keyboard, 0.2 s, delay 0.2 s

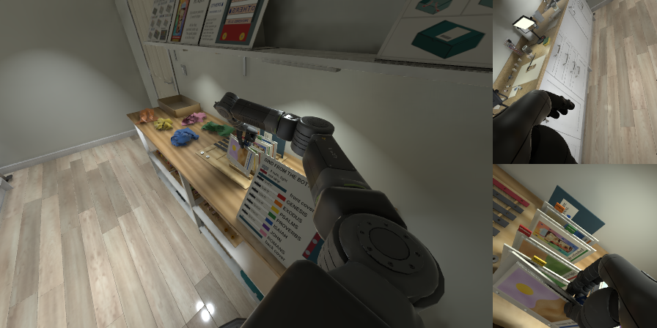R -10 409 649, -8 99 -8, 75 12 66, 0, tips 15 39 124, 24 54 126, 6 55 125, -10 42 56, -22 42 51. L -473 275 -138, 0 100 0, 96 0 -29, 96, tips 15 12 123, 21 -106 124, 4 -106 125, -13 -107 122, -28 -104 102. Base. Head -43 39. Camera 618, 0 62 78, 100 0 0

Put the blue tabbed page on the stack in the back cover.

R> d12 r6 s13 i1 e3 j7
